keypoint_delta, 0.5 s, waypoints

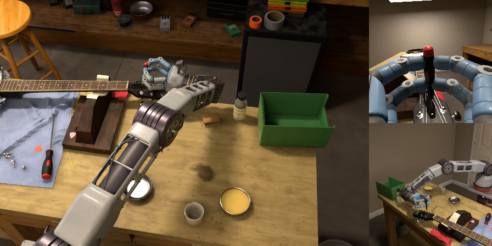R -168 1019 1031, -96 -19 23, 23 4 97, 9, tips 18 -13 130, 18 11 130, -18 9 131, -18 -11 131. Base. Camera 1194, -2 79 61, 100 2 0

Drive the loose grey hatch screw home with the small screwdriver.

R489500474519502568524503547t500516489i501473477m501477483r501526478 B500500500
